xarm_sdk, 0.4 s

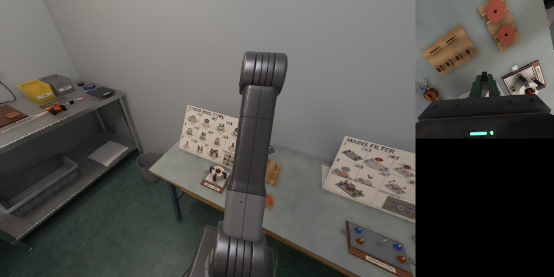R 558 -4 130, 0 0 -100, -83 56 0, 13. Base. Camera -87 28 790, 72 25 -64, 32 -95 0
arm.set_servo_cartesian([557.6, -4.0, 130.2, -179.8, -0.2, -124.3])
arm.set_gripper_position(101)
base.move(0.0, 0.0, 0.0)

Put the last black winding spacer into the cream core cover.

arm.set_servo_cartesian([554.3, 22.8, 132.0, -180.0, -0.1, -106.8])
arm.set_gripper_position(1)
base.move(0.0, -0.1, 0.0)
